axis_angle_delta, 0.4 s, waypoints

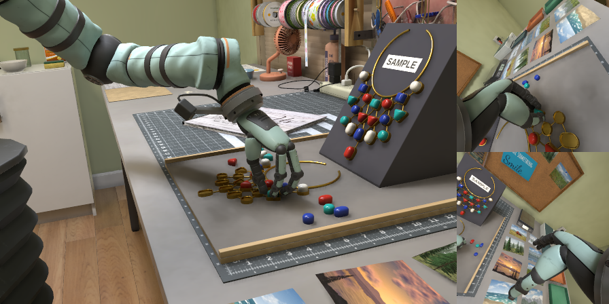R 464 56 325, 0 0 -100, 100 0 0, 81, tips 13 -10 103, 18 89 104, 3 90 105. L 469 230 29, 0 1 -100, -84 54 0, 13, tips 13 -24 105, 17 -45 105, 4 -54 105. Camera 485 -395 286, -11 95 -30, 99 10 -7

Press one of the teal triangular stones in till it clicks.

right position: 0.0 0.0 0.0
left position: 0.0 0.4 0.3; rotation: -0.05 0.04 -1.00 1.5; gripper: 1.4; thumb: 0.0 -0.2 0.0; index: 0.0 -0.8 0.0; middle: 0.0 0.1 0.0
